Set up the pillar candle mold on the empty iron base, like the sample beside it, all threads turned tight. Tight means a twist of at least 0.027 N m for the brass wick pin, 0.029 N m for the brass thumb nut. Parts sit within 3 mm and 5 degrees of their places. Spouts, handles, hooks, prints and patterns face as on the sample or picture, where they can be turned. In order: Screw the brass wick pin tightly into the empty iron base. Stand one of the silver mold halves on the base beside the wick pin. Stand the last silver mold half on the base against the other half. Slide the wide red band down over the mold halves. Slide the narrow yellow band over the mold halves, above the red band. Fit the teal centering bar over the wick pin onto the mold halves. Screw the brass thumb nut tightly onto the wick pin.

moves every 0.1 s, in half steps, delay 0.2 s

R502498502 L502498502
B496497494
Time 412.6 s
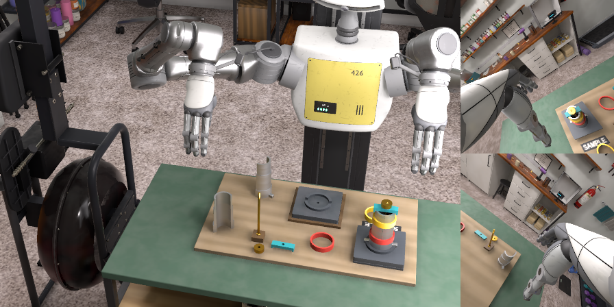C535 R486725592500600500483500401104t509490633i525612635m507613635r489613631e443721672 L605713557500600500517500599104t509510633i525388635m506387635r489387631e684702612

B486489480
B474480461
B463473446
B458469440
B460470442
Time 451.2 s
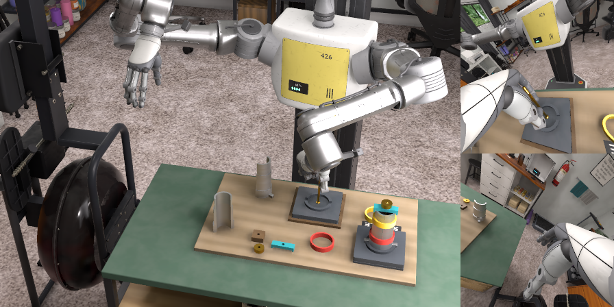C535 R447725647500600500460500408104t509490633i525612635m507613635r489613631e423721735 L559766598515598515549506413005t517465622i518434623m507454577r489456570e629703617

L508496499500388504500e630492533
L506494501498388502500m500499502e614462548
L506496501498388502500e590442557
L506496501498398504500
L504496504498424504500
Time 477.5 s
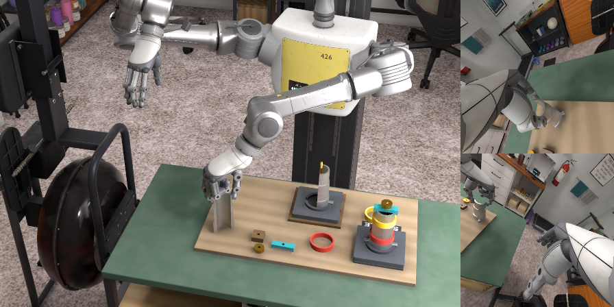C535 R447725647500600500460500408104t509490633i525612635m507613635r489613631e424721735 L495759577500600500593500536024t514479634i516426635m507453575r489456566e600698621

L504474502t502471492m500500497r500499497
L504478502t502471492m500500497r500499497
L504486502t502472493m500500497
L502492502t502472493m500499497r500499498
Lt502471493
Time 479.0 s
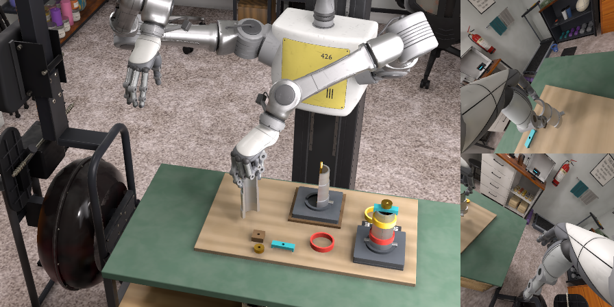C535 R447725647500600500460500408104t509490633i525612635m507613635r489613631e424721735 L517752587503600496571501570024t514479634i516426635m507451568r489454560e616674632

L601488542497444494500t500472493e534454541
L601488542497446492500t501472493e526456541
L590490535499452492500t501472493e520466534
L575494528499460494500t501472493e515476525
L556502514501474494500t501472493
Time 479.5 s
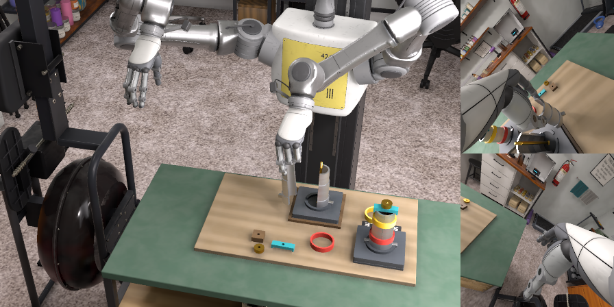C535 R447725647500600500460500408104t509490633i525612635m507613635r489613631e424721734 L542749597508600496531501595024t514479634i518426635m507451568r489454560e627662643

L539508504502486496500t501472493
L530512497t501472493
L524512495t501472493e516518482
L516506498500500498500t501472493e510516485
Lt501472493
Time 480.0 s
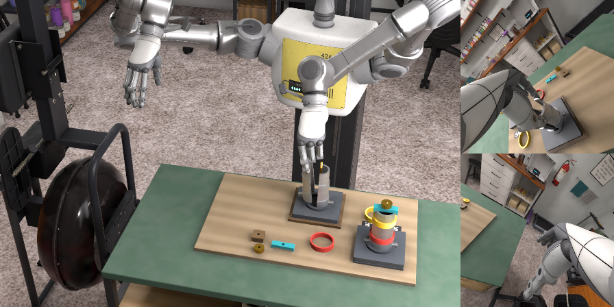C535 R447725647500600500460500408104t509490633i525612635m507613635r489613631e424721734 L552752599510599498519500598024t514479634i518426635m507451568r489454560e632662643

Lt501472493
Lt501472493
Lt501472493
L506498499500498502500t501472493
L510498499500496502500t502472493
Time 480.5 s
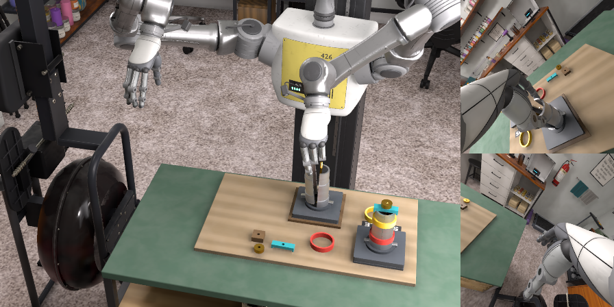C535 R447725647500600500460500408104t509490633i525612635m507613635r489613631e424721735 L553752599511599498519500598024t514479634i518426635m507451568r489454560e633663643

L514498499498494504500t502472493
L514498499t502472493
L510500501500498502500t502472493
L506504501t502472493
L504506500t502472493
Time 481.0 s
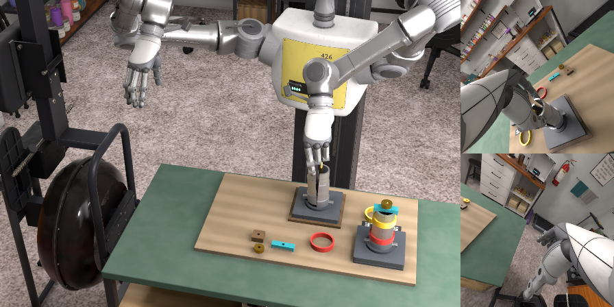C535 R447725647500600500460500408104t509490633i525612635m507613635r489613631e424721735 L555752598509600498516501599024t514479634i518426635m507451568r489454560e635663643

L504506500500500502500t502472493
L506504499500500504500t502471493
L510504501501500508500t502471493
L512506501503500510500t502472493
L514506499503500512500t502472493e534526482
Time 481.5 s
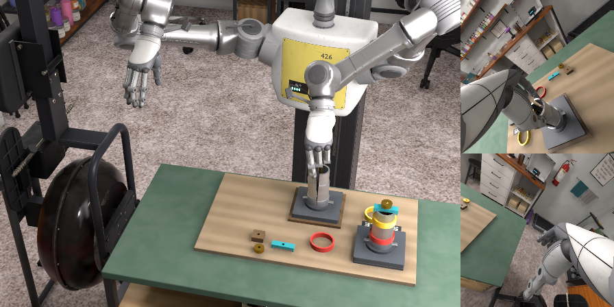C535 R447725647500600500460500408104t509490633i525612635m507613635r489613631e424721735 L555754598506600498515501599024t514479634i518426635m507451568r489454560e637665642

L512504499503500512500t502472493e538532480
L512504499503500512500t502472493e534530482
L508502499t503472492e519518488
Lt503472492
Lt503472493
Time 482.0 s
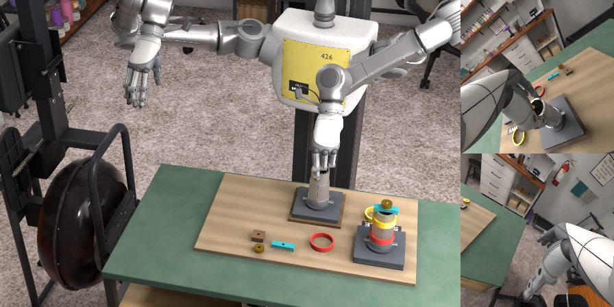C535 R447725646500600500460500408104t509490633i525612635m507613635r489613631e424721735 L558755597497600501515500599024t514479634i518426635m507451568r489454560e645671638

Lt503472493
Lt502478495i501521494
Lt500493499i500507499
Lt500501500i501500500
Li501500500
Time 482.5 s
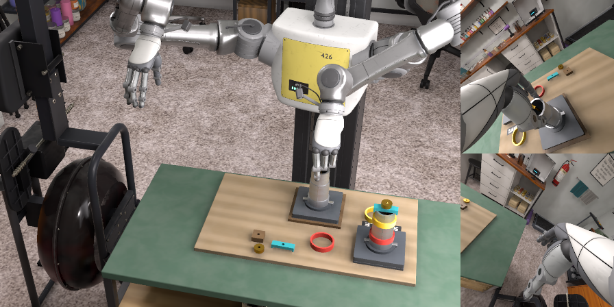C535 R447725647500600500460500408104t509490633i525612635m507613635r489613631e424721735 L557755597497600501515500599025t514479634i517425635m507451568r489454560e645671638

L502498502i501499500
Lt500500499
Lt500502500i500497500
Lt499505500i499492500m500501504r500501503
Lt499506500i499490500m500501506r500502506
Lt500503500i499493500m500500506r500503507
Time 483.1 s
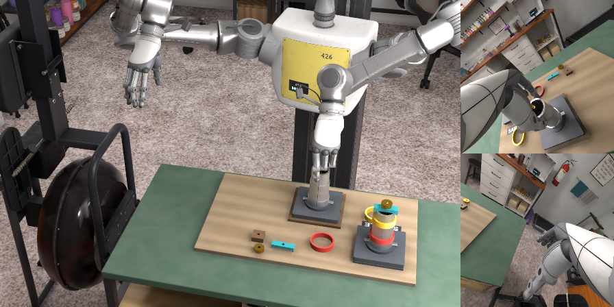C535 R447725647500600500460500408104t509490633i525612635m507613635r489613631e424721735 L557755597497600501515499599031t513483634i518420635m507452569r489454561e645671638

Li499497500m500500507r500501506
Li499499500m500500506r500500505
L502484502r500500503
L502464502
L502432500m500500502r500500501
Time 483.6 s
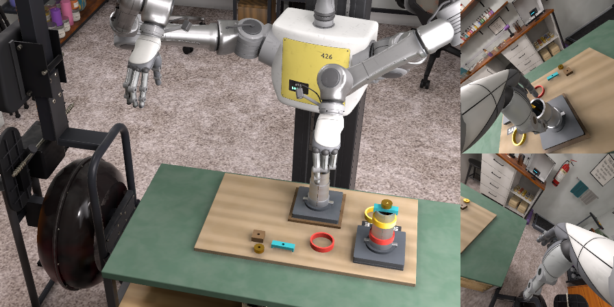C535 R447725647500600500460500408104t509490633i525612635m507613635r489613631e424721735 L557754597497600501515499599037t513486634i516413635m507453579r489456570e646670639

L504412496500500502500t500502500i500497500e513474531
L506432463501502514500t499505500i500494500e529500511
L508474423505506530500t499508500i500491500e544536483
L511512392506506538500e549562465
L512530386506506540500i500497500e540570460
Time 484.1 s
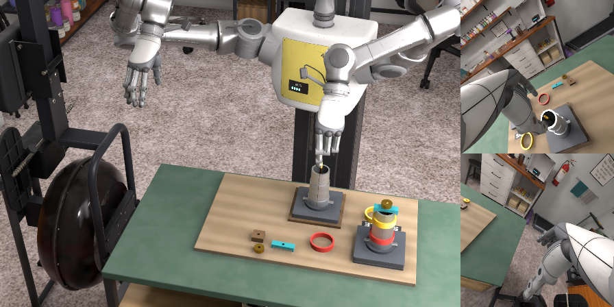C535 R447725647500600500460500408104t509490633i525612635m507613635r489613631e424721735 L557740590488599503517499598045t512491634i516407636m507453581r489456571e652670642

L511544396506506540500e530570459
L508556409506506538500
L507576431505504530500
L505596451502502520500
L503608474501502510500
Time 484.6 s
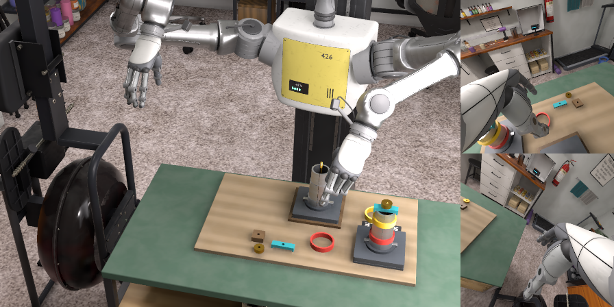C535 R447725647500600500460500408104t509490633i525612635m507613635r489613631e423721735 L558752565458590510523499597050t511494634i516404636m507453581r489456571e660686632

L501608492e496568464
L500586502e497558472
L502558504e500546480
L502530504e497526488
hold
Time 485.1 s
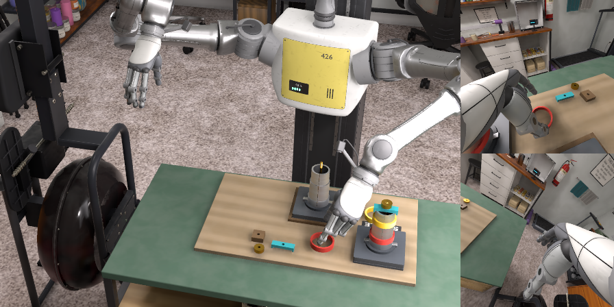C535 R447725646500600500460500408104t509490633i525612635m507613635r489613631e423721735 L558775562455589511524500597050t511494634i516404636m507453581r489456571e660701625

L500500502500500502500
hold
hold
L502506502
L502516502t500499500i500501500
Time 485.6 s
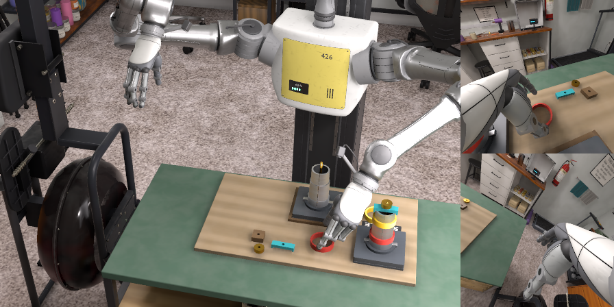C535 R447725647500600500460500408104t509490633i525612635m507613635r489613631e424721735 L558776562454588511524500597050t511494634i516404636m507453581r489456571e660703625

L502522502t501496500i500504500
L502522502t501495500i500504500
L502522502t501495500i500504500
L500518502t501496500i500505500
L500512502t501496500
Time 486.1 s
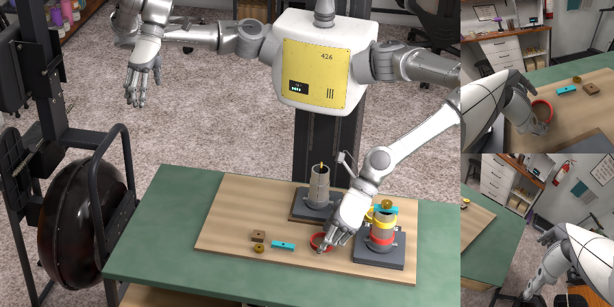C535 R447725646500600500460500408104t509490633i525612635m507613635r489613631e424721735 L559782562454588511524500597043t512490634i516408636m507453581r489456571e661707623

Lt501496500i500505500
Li500505500
Li500505500
Lt500501500i500501500
Lt501490500i501509499m500500498r500500499
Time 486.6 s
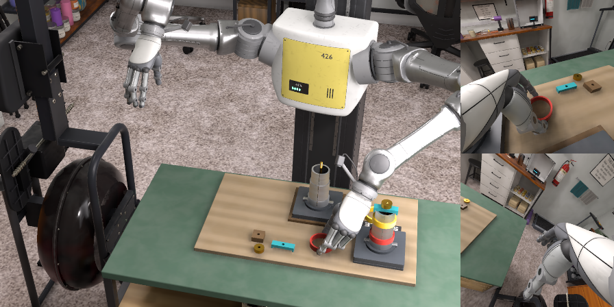C535 R447725647500600500460500408104t509490633i525612635m507613635r489613631e424721735 L558783562454588511524500597037t512487634i516415636m507453581r489456571e661708623

Lt501479498i502520497m500500496r500500497
Lt502470495i503527494
Lt502470494m500500497r500500497
Lt502469494i502528493m500500497r500500497
L500494502t502470494i502528493m500500497r500500497
L500486502t502470494m500500497r500500497
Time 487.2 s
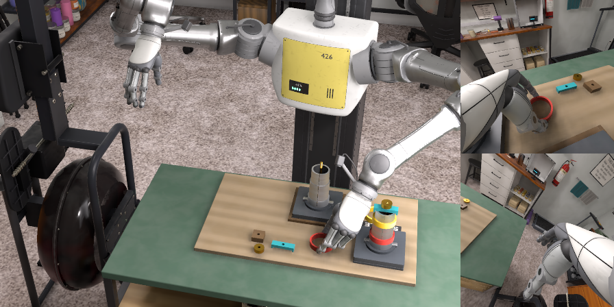C535 R447725647500600500460500408104t509490633i525612635m507613635r489613631e424721735 L558783562454588511524500597034t513485634i517417635m507452576r489456568e661708623

L502478502t503470494m500500497r500499497
L502474502t502470494m500500497r500499497
L502474502t502470494m500500497r500499497
L500478502t502470493m500500497e492482503
L500486502t502470493m500499497r500499498e492488501
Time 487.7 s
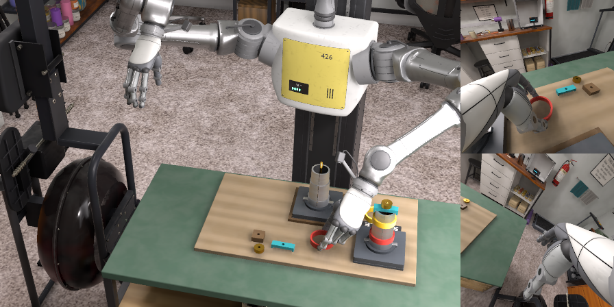C535 R447725647500600500460500408104t509490633i525612635m507613635r489613631e424721735 L558779562454588511524500597034t513485634i516417635m507452571r489455563e661705624

Lt502470494e492496499
Lt502470494r500499499
Lt502470494
L502496502t502470494
L502482502t502470494
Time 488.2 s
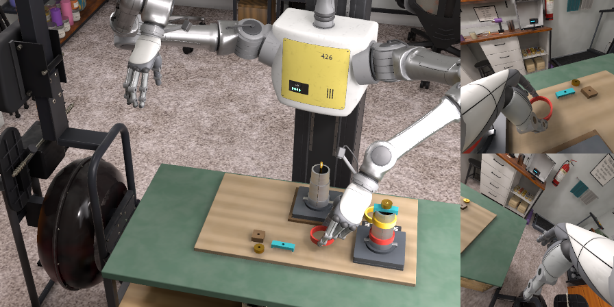C535 R447725646500600500460500408104t509490633i525612635m507613635r489613631e424721734 L558777562454588511524500597035t513485634i516417635m507451568r489454560e661703624

L502462502t502470494
L500430504t502470494e492450517
L501402506t502470494e491434525
L500388520t502470494e497432532
L502394538t502470494e508442537
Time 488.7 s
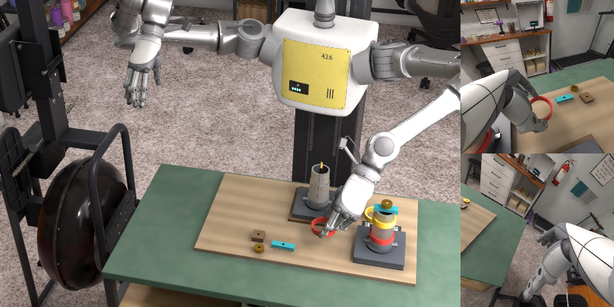C535 R447725646500600500460500408104t509490633i525612635m507613635r489613631e424721735 L558764562454588511524500597035t513485634i516417635m507451568r489454560e660694628

L505412566t501470494e522454540
L505434588t501470494e532468539
L507452604t501470494e536478536
L506466610t501470494e536486532
L505482604502500500500t501470494e531492525
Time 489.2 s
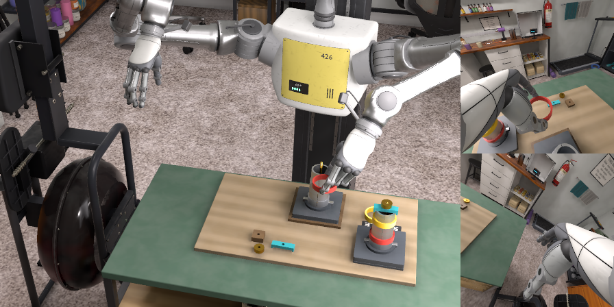C535 R447725647500600500460500408104t509490633i525612635m507613635r489613631e424721735 L559744579454588511523501597035t513485634i516417635m507451568r489454560e668684639

L503498590t501470494i504528493e522498516
L502518556t501470494
L501534524t501470494
L502540504t501470494
L502534502t501470494
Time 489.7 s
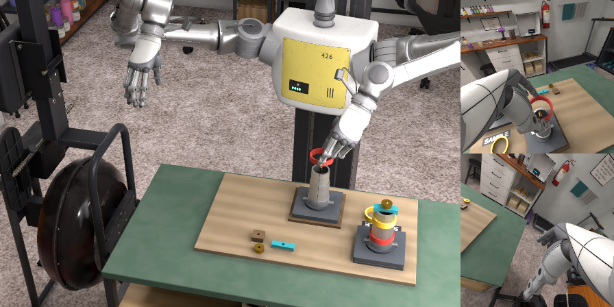C535 R447725647500600500460500408104t509490633i525612635m507613635r489613631e424721734 L559745597454588511523500597035t513485634i517417635m507451568r489454560e674684642

L502520502t501470494
Lt501470494
Lt501470494
Lt501470494
Lt501470494
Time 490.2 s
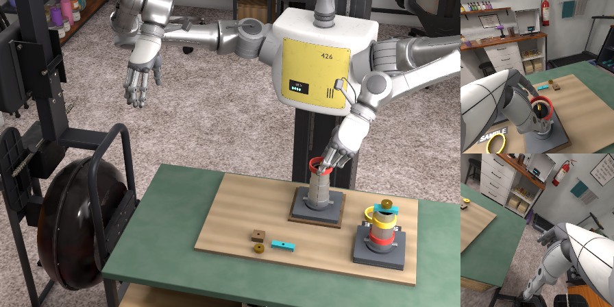C535 R447725647500600500460500408104t509490633i525612635m507613635r489613631e424721735 L560750597454588511523500597035t513485634i517417635m507451568r489454560e674686641

L500510502t501470494
L502522502t501470494
L502532500t501470494
L502532500502500500500t501470494
L502528502t501470494
L502520502t501470494
